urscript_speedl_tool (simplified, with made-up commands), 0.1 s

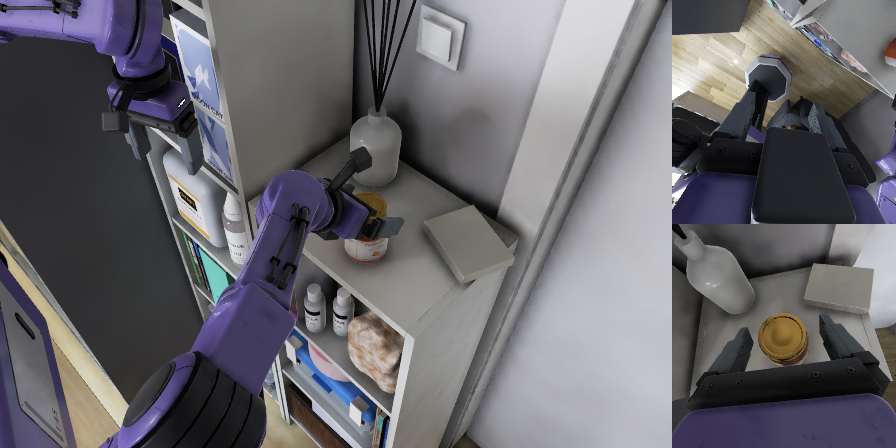R 52 672 602, 53 64 56, 72 0 -69, 94. L -245 563 610, 0 100 0, 93 0 -36, 78. Camera 772, 0 76 65, 100 0 0

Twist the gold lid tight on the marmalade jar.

right: speedl(in_tool([-0.054, 0.004, 0.028, 0.15, 0.64, -0.11]), a=5)
right: rq_move(1)
left: speedl(in_tool([0.016, 0.075, 0.014, 0.00, 0.00, 0.00]), a=5)
left: rq_move(43)
